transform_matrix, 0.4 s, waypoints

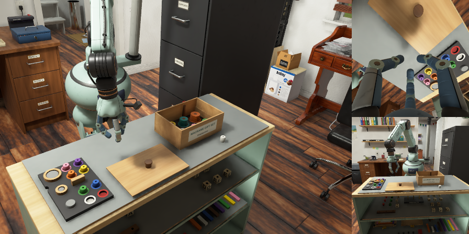R 498 -192 928, 7 8 -99, 31 -95 -5, 33, tips 0 -24 147, 22 12 147, -21 12 147. Base. Camera 1260 -538 1506, -67 53 -52, 59 81 6
matrix: 0.949 0.309 0.070 0.498 0.303 -0.950 0.080 -0.192 0.091 -0.055 -0.994 0.928; gripper: 0.033; thumb: 0.000 -0.024 0.147; index: 0.022 0.012 0.147; middle: -0.021 0.012 0.147
base: 0.000 0.000 0.000

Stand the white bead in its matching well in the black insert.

matrix: 0.938 0.344 0.046 0.536 0.341 -0.938 0.062 -0.047 0.064 -0.043 -0.997 0.935
